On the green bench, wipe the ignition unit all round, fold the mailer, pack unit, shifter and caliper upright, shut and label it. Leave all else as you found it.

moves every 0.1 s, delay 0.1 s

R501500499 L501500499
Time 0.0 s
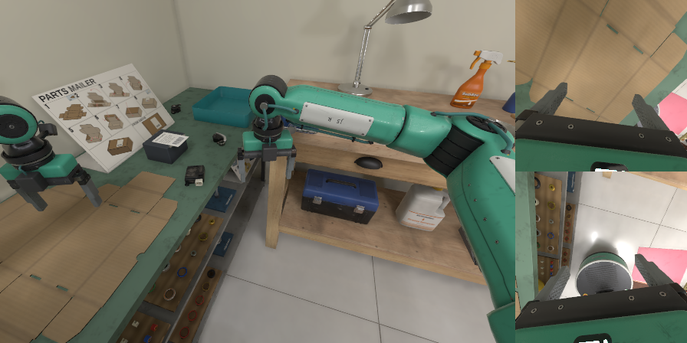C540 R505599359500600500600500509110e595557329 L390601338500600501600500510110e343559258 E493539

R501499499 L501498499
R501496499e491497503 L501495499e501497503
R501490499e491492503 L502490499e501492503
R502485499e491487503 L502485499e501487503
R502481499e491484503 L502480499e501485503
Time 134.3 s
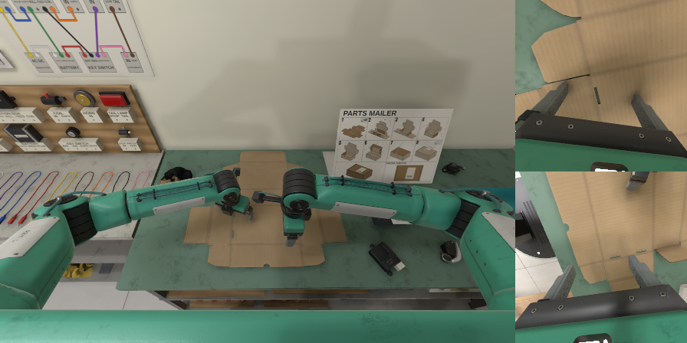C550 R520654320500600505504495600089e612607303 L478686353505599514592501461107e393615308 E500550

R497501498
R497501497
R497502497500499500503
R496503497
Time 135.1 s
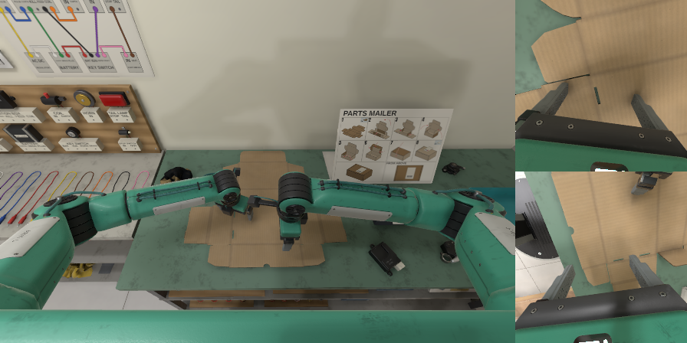C550 R518656317500600505503495600092e609609303 L478686352505599514592501461107e392615307 E500550

R497503497
R497503496
R496503496500500500503
R496503497
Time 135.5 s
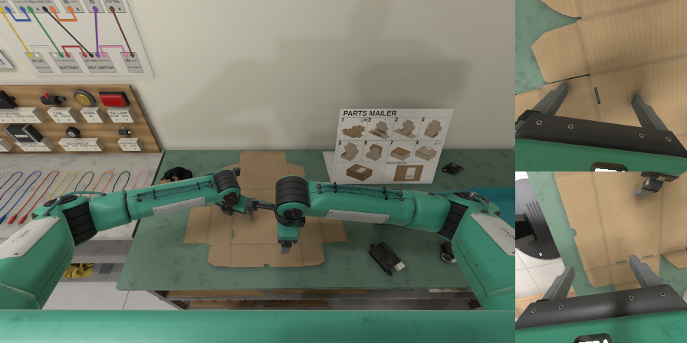C550 R516657316500600505503495600092e608611303 L478686352505599514592501461107e392615308 E500550

R496502497
R496502497
R496503497
R497503497
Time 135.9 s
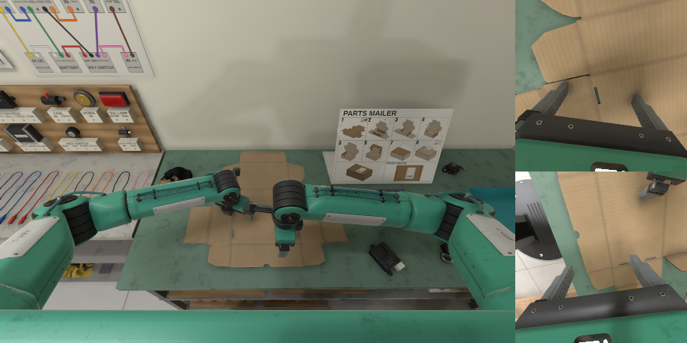C550 R515658314500600505503495600095e607612303 L478686352505599514592501461107e393615308 E500550

R497503497500499500500
R496503496
R496503496500500500503
R497502497
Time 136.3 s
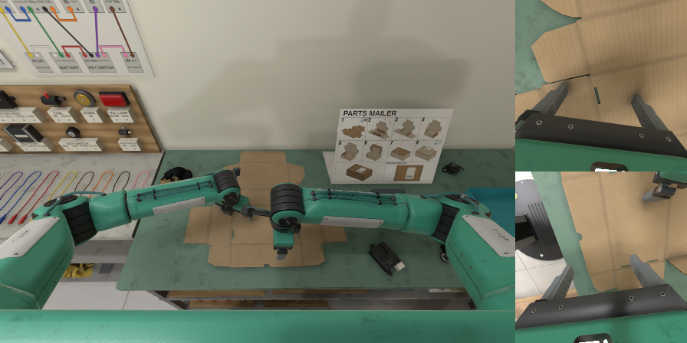C550 R513659312500600506502494600098e605613303 L478686352505599514592501461107e393615308 E500550

R497502497
R496503497
R496503496
R496503496
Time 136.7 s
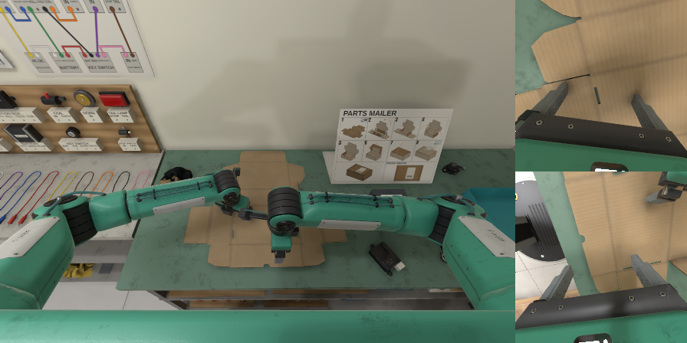C550 R512660311500600506503494600098e604614303 L478686352505599514592501461107e393615308 E500550

R496504497499499500500
R497511499
R498521501
R499536503
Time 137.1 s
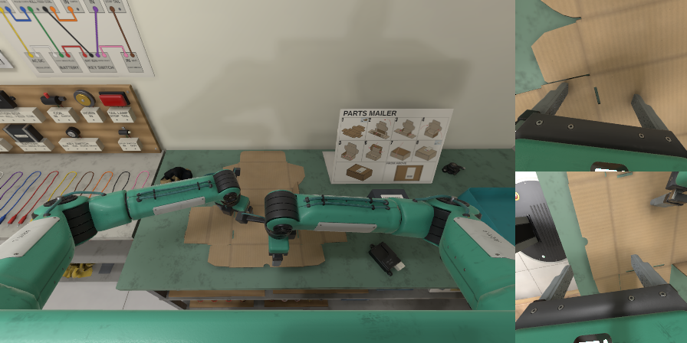C550 R511664310500600505502495600098e603616302 L478686352505599514592501461107e393615308 E500550

R500547505
R500545504
R500535502
R500520501
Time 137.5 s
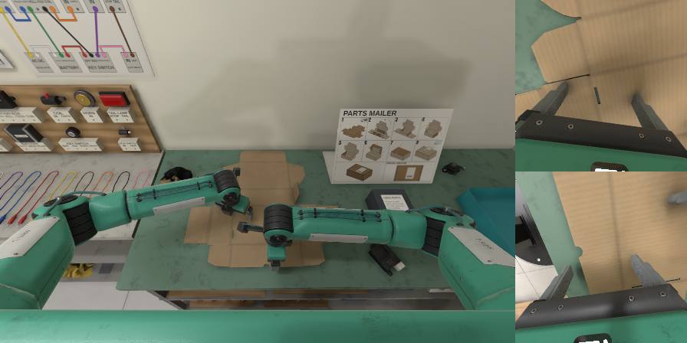C550 R510681312500600505502495600098e602622298 L478686352505599514592501461107e392615307 E500550

hold
R500500501501500500500
hold
hold
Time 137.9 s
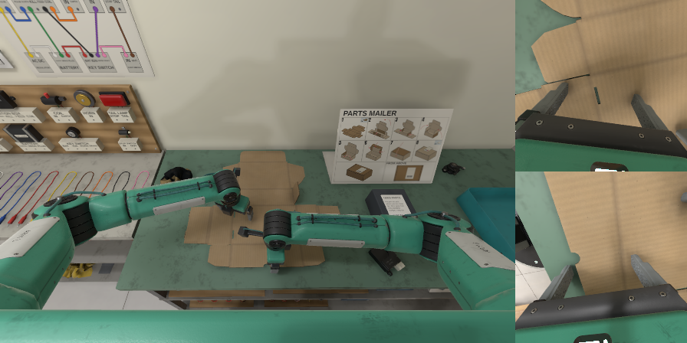C550 R510685312500600505502495600098e602622297 L478686353505599514592501461107e393615308 E500550

R499500500
R499502500
R500504500
R500505500
R500505500
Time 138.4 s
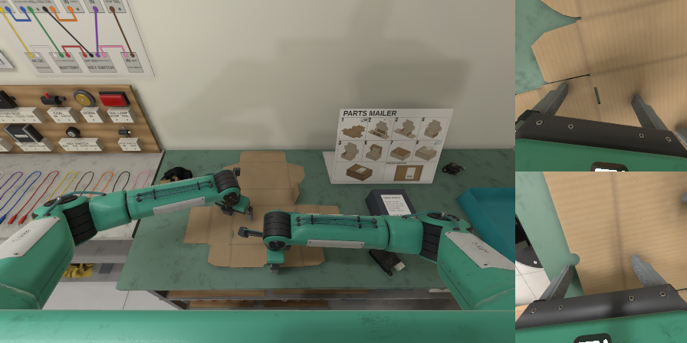C550 R510686312500600505502495600098e602623297 L478686352505599514592501461107e393615308 E500550

R499504500
hold
R500502502
R500501503
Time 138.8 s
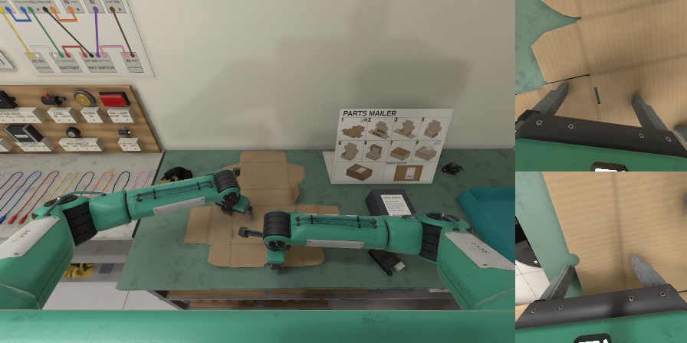C550 R510686312500600504502496600098e602623297 L478686353505599514592501461107e393615308 E500550

R500501505
R500501507
R500501508
R500501508
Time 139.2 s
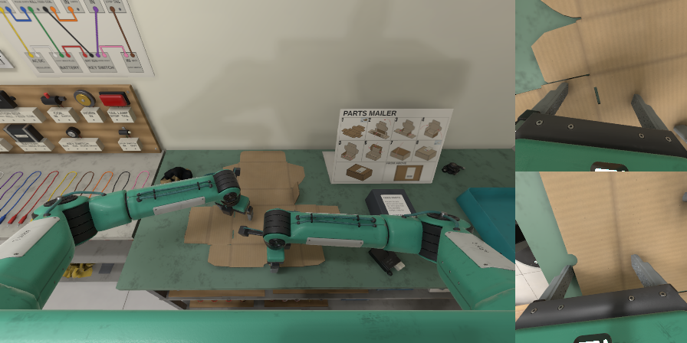C550 R510686314500600504502496600098e602622298 L478686353505599514592501461107e393615308 E500550

R499501508
R500501508
hold
hold
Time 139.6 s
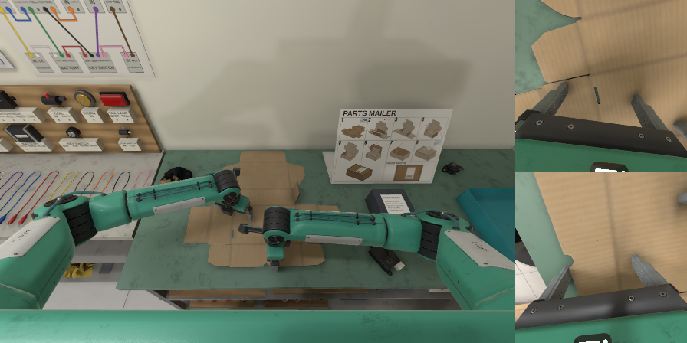C550 R510686315500600503501497600100e602622298 L478686353505599514592501461107e393615308 E500550

R500500507
R500499507
R500496507
R500491507
R500487508
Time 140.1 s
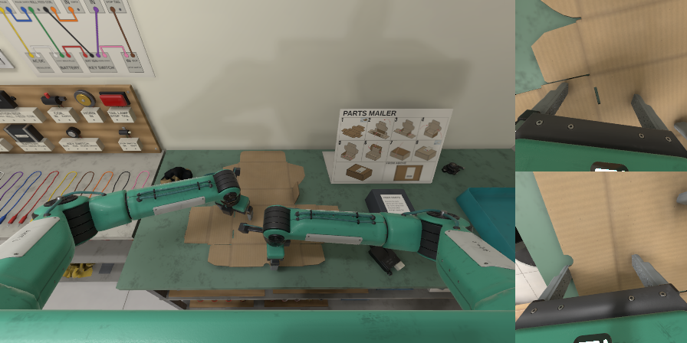C550 R510685315500600503501497600100e602622299 L478686353505599514592501461107e393615308 E500550

R500484509
R500482511
R500479513502501500477
R505478516
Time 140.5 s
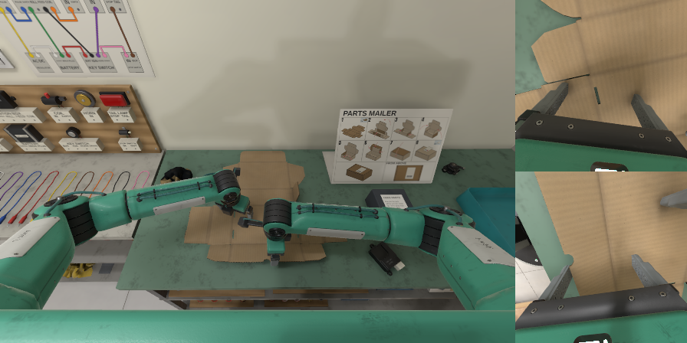C550 R511677317500600503501497600089e602619301 L478686353505599514592501461107e393615308 E500550

R511480523502501500470
R519487530
R522492533502500500476
R523500534
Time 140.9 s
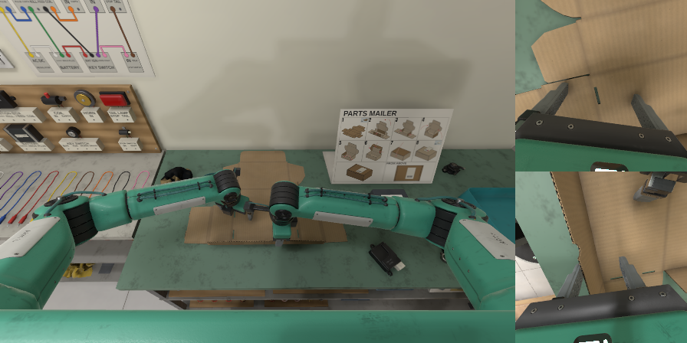C550 R517671327500600505502495600039e607613302 L478686352505599514592501461107e393615308 E500550

R521509532
R513516528
R505520524
R501520518
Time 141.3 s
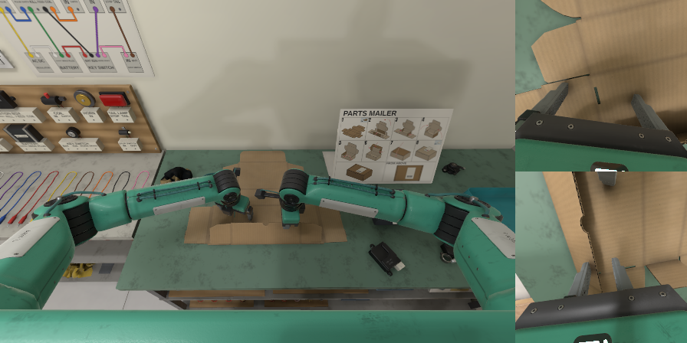C550 R522676338500600505502495600037e609612302 L478686353505599514592501461107e392615308 E500550

R501518512
hold
R502509505
R502494492
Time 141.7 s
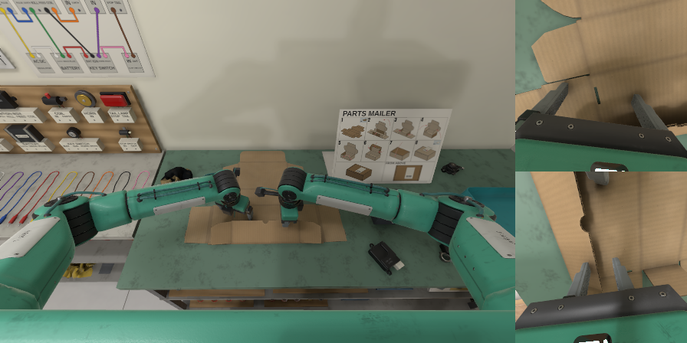C550 R522678340499600503502497600037e608613303 L478686353505599515592501461107e393615308 E500550

R501480477502500500536
R501481461e513497493
R500487454e511500492
R499476469
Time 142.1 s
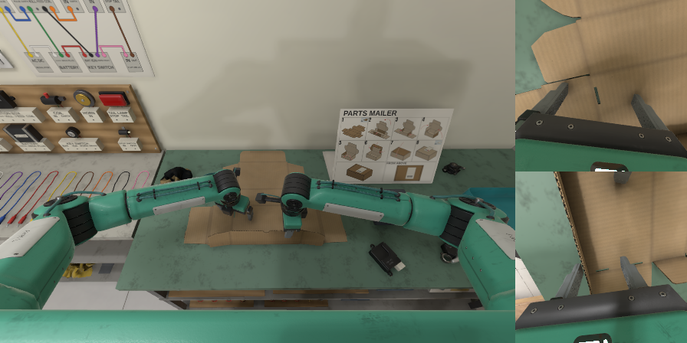C550 R522671326499600505502495600073e613612299 L478686352505599514592501461107e392614308 E500550

R499462488
R499470499
hold
hold
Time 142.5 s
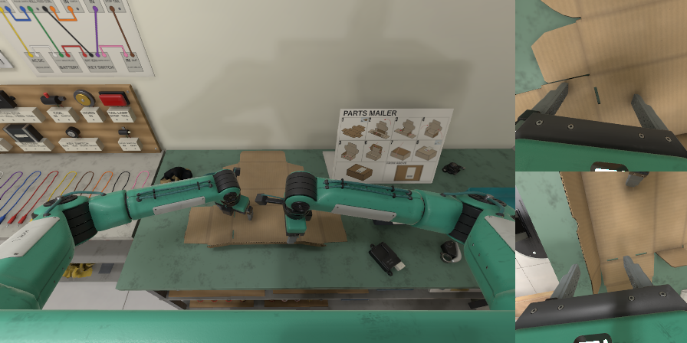C550 R522660323499600505502495600073e614608301 L478686352505599514592501461107e393614308 E500550

R500500500
L496520494
L497512496
L498506498500500502500
L497503499501500501500
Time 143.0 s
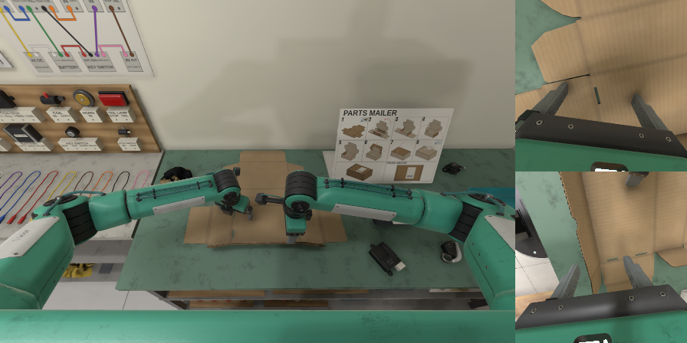C551 R522660322500600505502495600073e614608300 L478685352505599514592501461107e392614307 E500550

L495502499
L490504498
L486506496
L483507494500500501500
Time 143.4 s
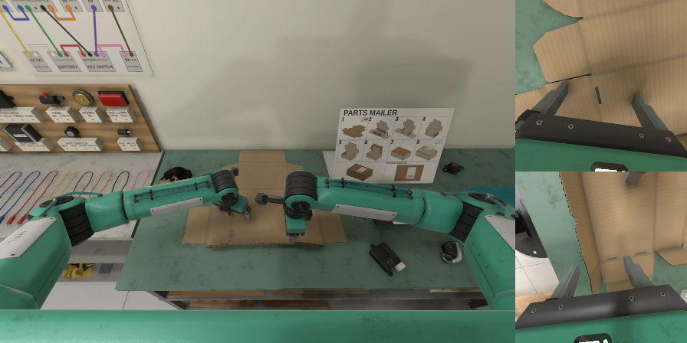C551 R522660322500600505502495600073e613608300 L476685351506599515592501461107e390614305 E500550

L481508494
L481508494
L482509494
L487509495
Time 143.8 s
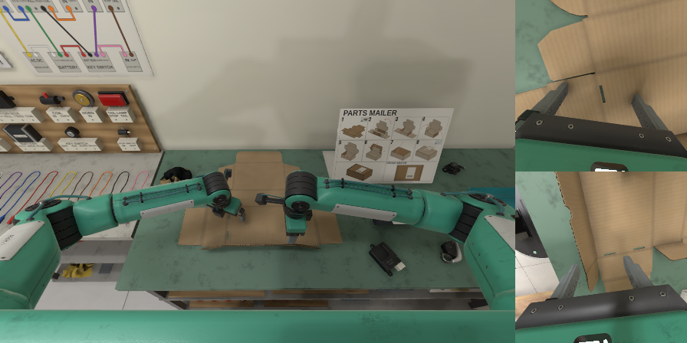C550 R522660322500600505502495600073e613608300 L470685350506599515592501461107e385613303 E500550

hold
hold
L494510496
L494512496
L494515496
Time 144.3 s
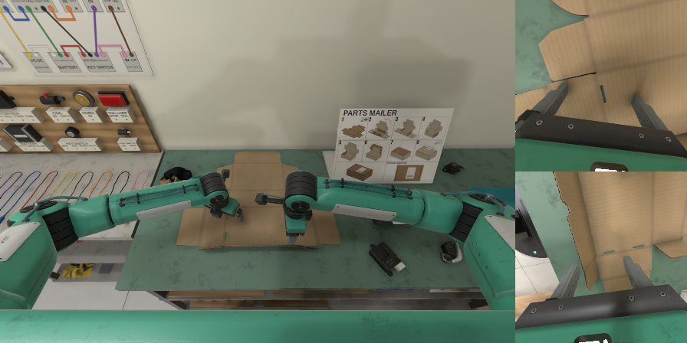C550 R522660322500600505502495600073e613608300 L469685350506599515592501461107e384613303 E500550

L494518496
L494520496
L494521496
L494522496
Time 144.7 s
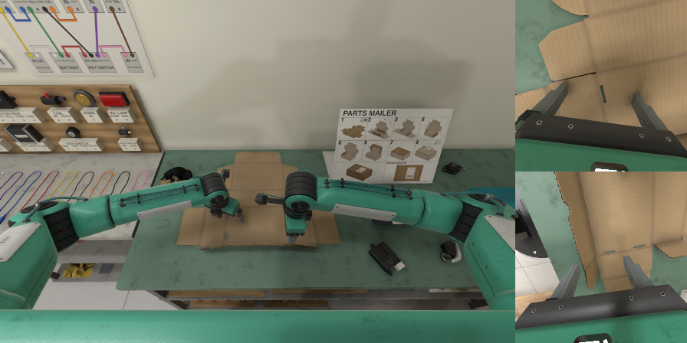C550 R522660323500600505502495600073e613608301 L469686351506599515592501461107e384613303 E500550

hold
hold
Re500494504
Re501483510
Re501474515
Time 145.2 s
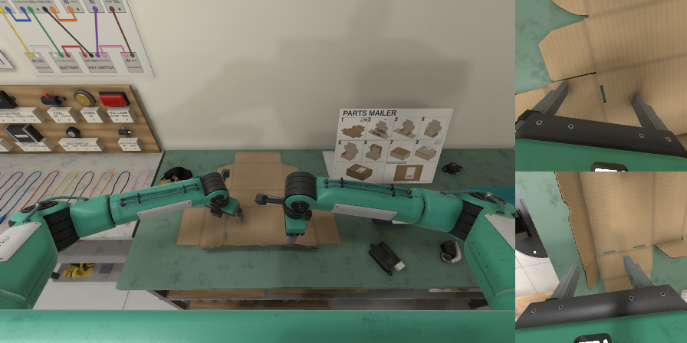C550 R522660323500600505502495600073e614605303 L469686351506599515592501461107e384614304 E500550

Re500471516
Re499471516
R499499501e498471515
Re498480510
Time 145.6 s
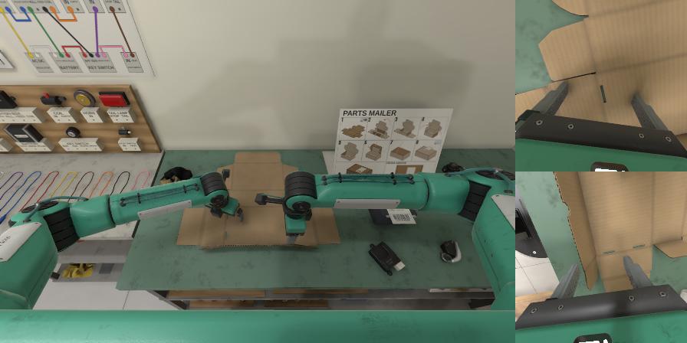C550 R522660323500600505502495600073e614593310 L469686351506599515592501461107e384614304 E500550

hold
R499500500
hold
hold
R504502493500516501480
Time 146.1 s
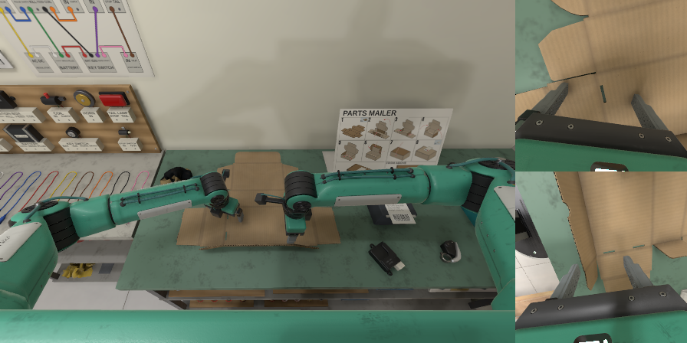C550 R522660323500600505502495600073e614591310 L469686351506599515592501461107e384613304 E500550

R509504486500533503460
R512504482500540504467
R512504482500540504468e517513480
R511504483500540504500e516512480
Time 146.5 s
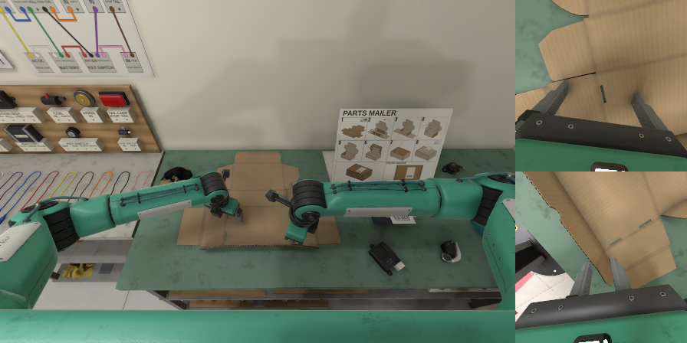C550 R527662315497600506558496581012e620597303 L469686351506599515592501461107e384614304 E500550

R511506482500539504488e515514478
R509511479499533503500
R507519478499524502500
R504532483500513501500
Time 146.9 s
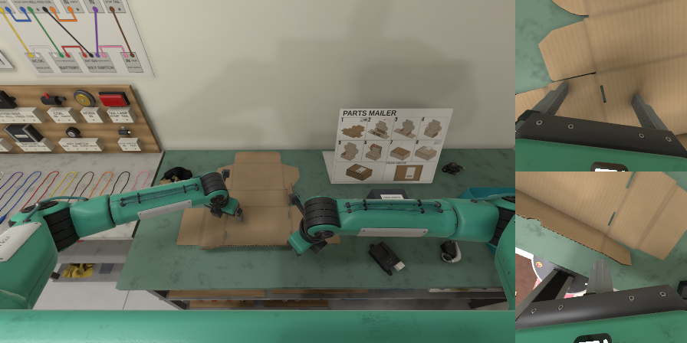C550 R531667307496600507586500551000e625604294 L469686351506599515592501461107e384613304 E500550

R502543491500505501500
R506540502500505500500
R513530511500508500500
R518515517500512500500e510496492
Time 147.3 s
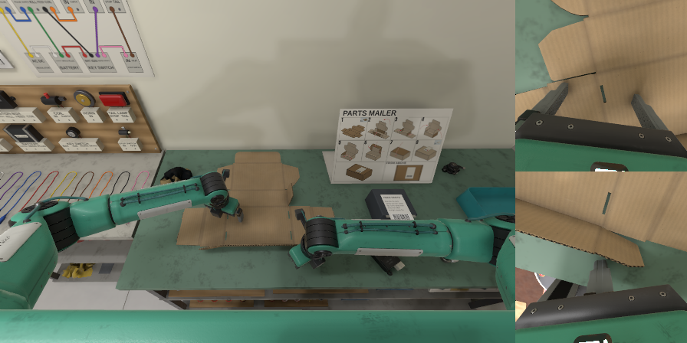C550 R534683307496600508591500542000e626610287 L469686351506599515592501461107e384613304 E500550

R519504521500514500500
R514497524500513500500
R509496524499512499500
R503495524499512499500
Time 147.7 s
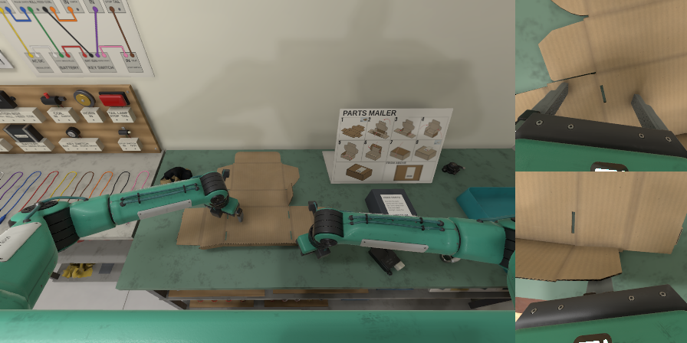C550 R541683317498600508598500522000e629607286 L469686351506599515592501461107e384613304 E500550

R499494524499512500500
R495494523498512500500
R491495522498511499500
R487495521498510499500
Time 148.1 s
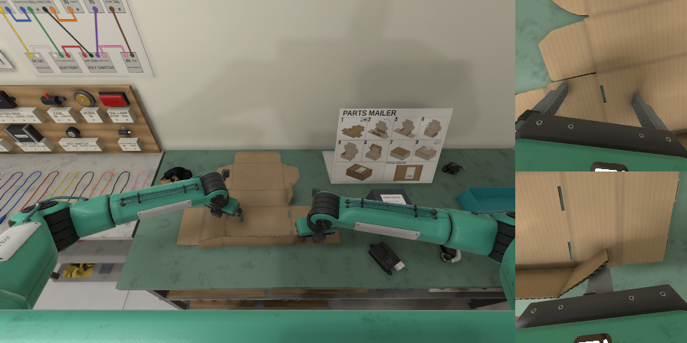C550 R539680326500600505600500505000e625608290 L469686351506599515592501461107e384613304 E500550

R484495519498509500500
R481496516e482502516
R478498511498502500500
R476499507
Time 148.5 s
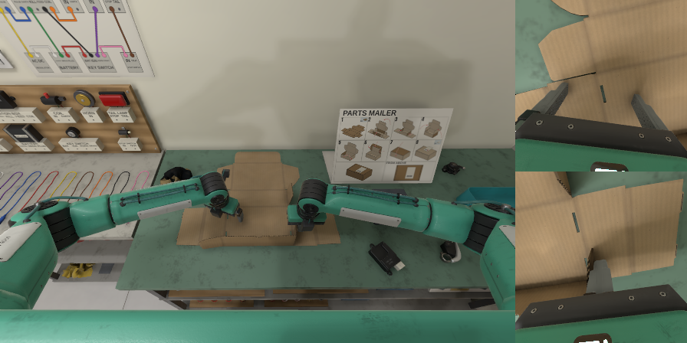C550 R533679332500600503600500498000e618609297 L469686351506599515592501461107e384613304 E500550

R474500502498500500500
R472501495
R471502489499500500500
R473504482499500500500
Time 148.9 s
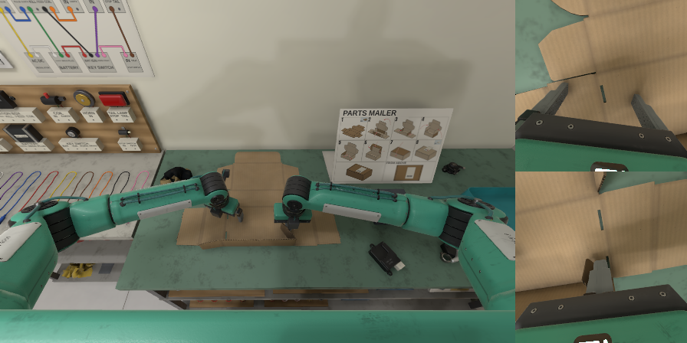C550 R522679330500600501600500498000e609613301 L469686351506599515592501461107e384613303 E500550

R476505479
R485504485
hold
hold
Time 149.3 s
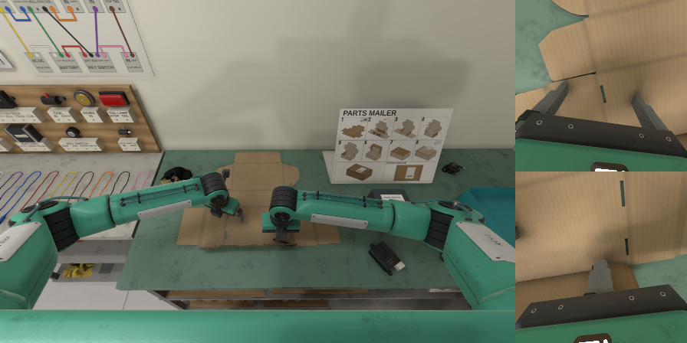C550 R515681325500600500600500498000e605617301 L470686351506599515592501461107e385613304 E500550

hold
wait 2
R499501500
hold
hold
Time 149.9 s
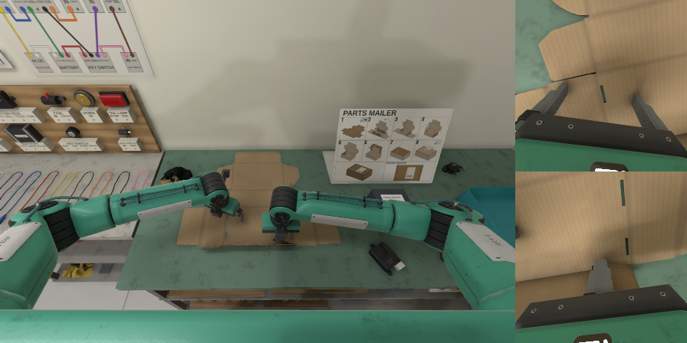C550 R515681325500600500600500498000e605617301 L469686351506599515592501461107e384613304 E500550

hold
R516493512e513488501
R532485522
R537479519501500500500
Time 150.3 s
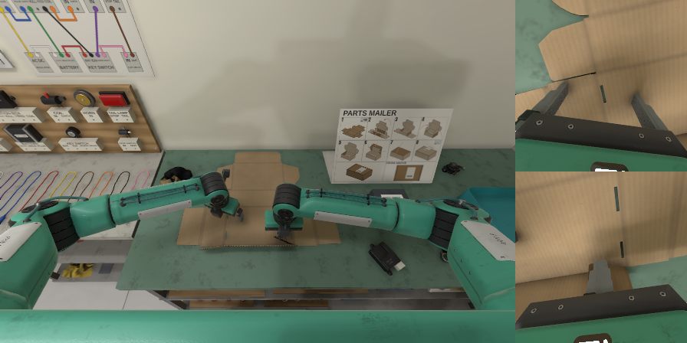C550 R522678329500600500600500498000e610612301 L470686351506599515592501461107e385613304 E500550

R530476508502500500500
R517465502
R505457502502500499534
R497469506510500499500
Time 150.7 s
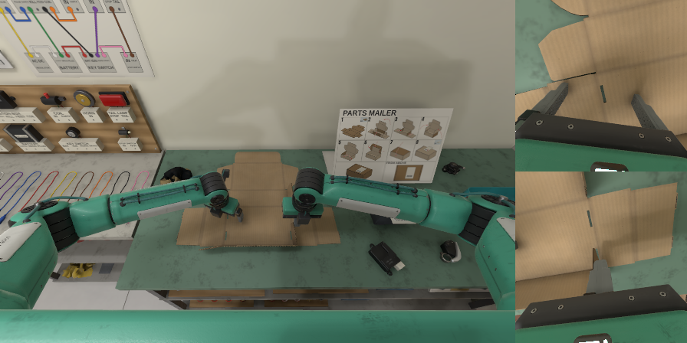C550 R530664331500600503600500498010e618605299 L469686351506599515592501461107e384613304 E500550

R494489510519500499540e503497500
R494507513527500500540e501505495
R493516515531500500540
R493524511525500500529
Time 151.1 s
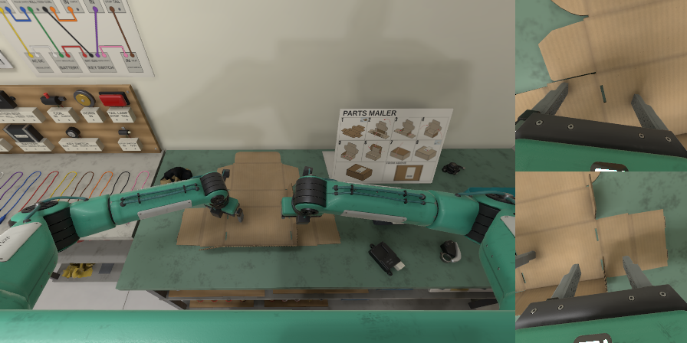C550 R529664336501592538600500498091e619607298 L469686351506599515592501461107e384613304 E500550

R494529508516500500500
R497532508508500500500
R498530510e495509497
R499525514
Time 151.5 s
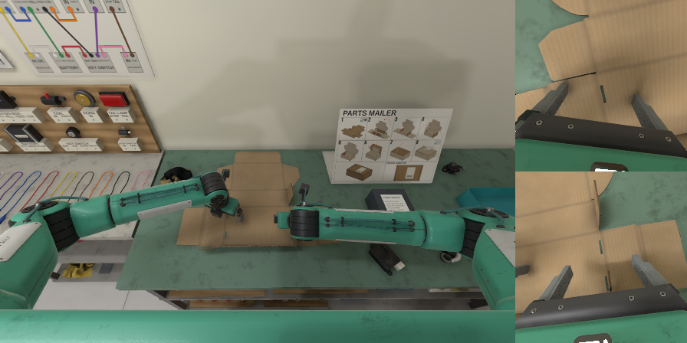C550 R527677340501586551600500498100e616613294 L469686351506599515592501461107e384613304 E500550

R499519518
R499515519
R499511518
R499507511
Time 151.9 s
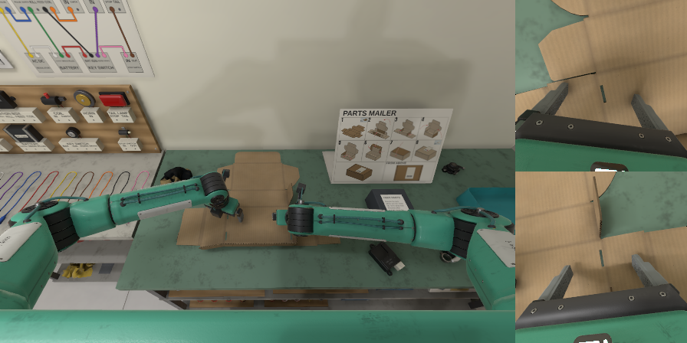C550 R527683347501586551600500498100e614615296 L469686351506599515592501461107e385614304 E500550

hold
hold
hold
R500502500
R500505500
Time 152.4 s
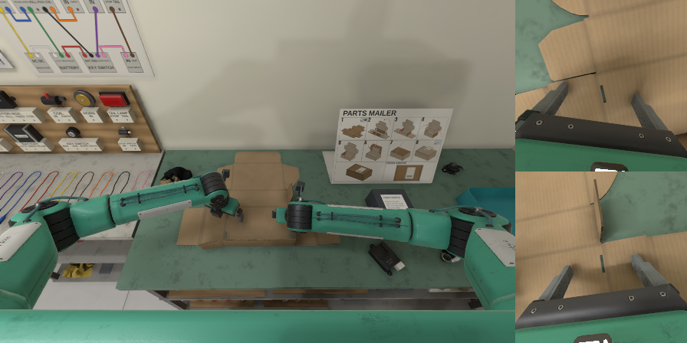C550 R527683348501586551600500498100e614615296 L469686351506599515592501461107e384614304 E500550

R500508500
R499510499
R499511498
R499512497
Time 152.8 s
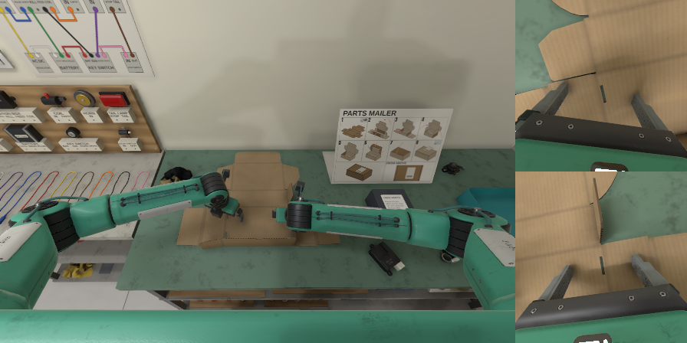C550 R527685349501586550600500498100e613615296 L469686351506599515592501461107e385614303 E500550

R500513496
R500515496
R500516496
hold
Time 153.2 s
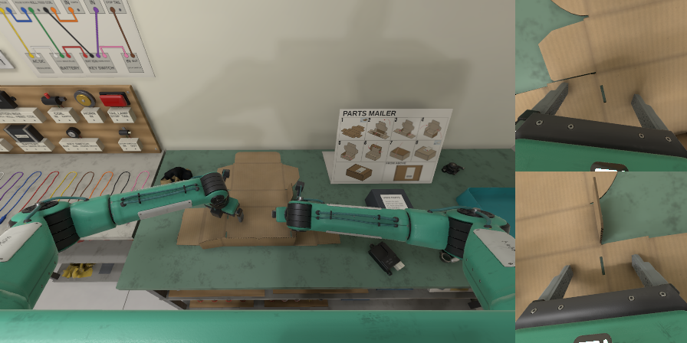C550 R527685350501587550600500498100e613615296 L469686352506599515592501461107e385614304 E500550

hold
R500517496 L505501498
L515480501498500503500
R500518496 L522462507499502503500
R500517496 L518456515499505503500
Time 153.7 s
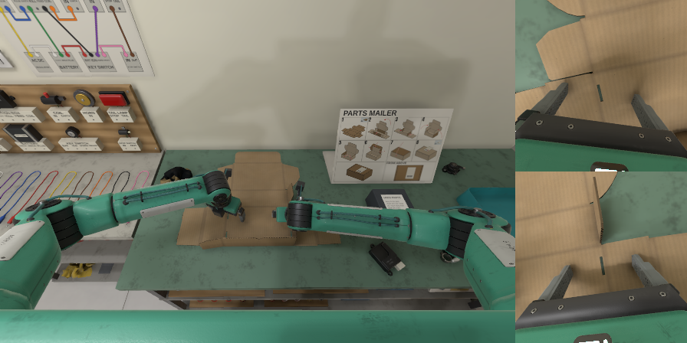C550 R528685349501587550600500498100e614615295 L475678352503599514592503460107e389612307 E500550

R500516496 L506468529497514502500
L494481543496523501496e510475521
L487488551495527501500
L486490553496528502500
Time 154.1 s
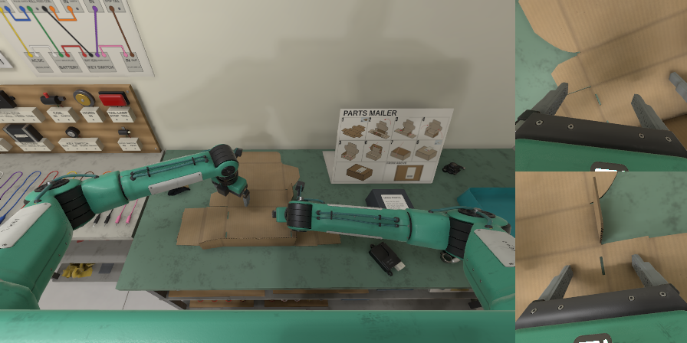C550 R528685349501587550600500498100e614615295 L475668365504600508580502440103e394602316 E500550

L485490554496528502500
L485490554496528502496
L485491554496528501500
L486492550496526501500
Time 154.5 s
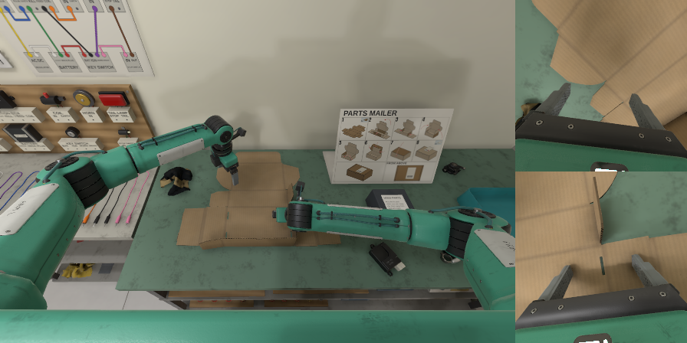C550 R528685348501587550600500498100e614615295 L469664391502600499544498410099e406595324 E500550

L490495532498516501500
L496498511500506501500
hold
L500500499
